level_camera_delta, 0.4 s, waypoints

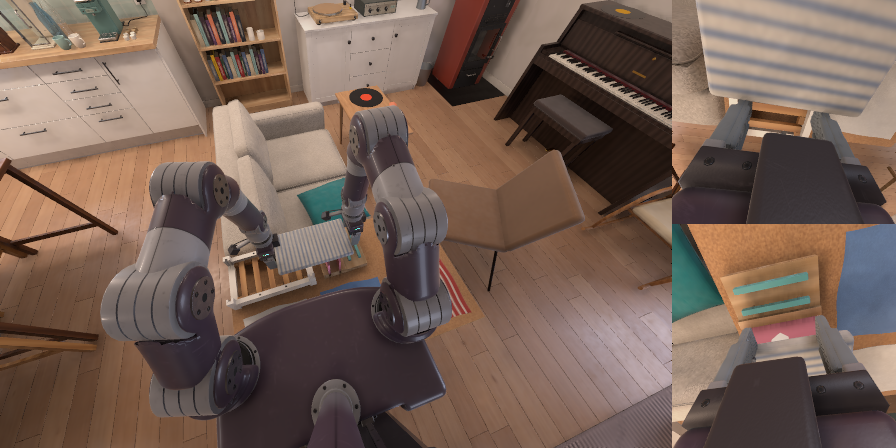R 55 754 420, 1 100 -1, 30 -1 -95, 72. L -230 760 331, -1 100 -2, 30 -1 -95, 72. Base. Camera 944, 0 85 52, 100 0 0

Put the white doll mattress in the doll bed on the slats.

R490500498500500501500 L500499501501500499499 B500500500
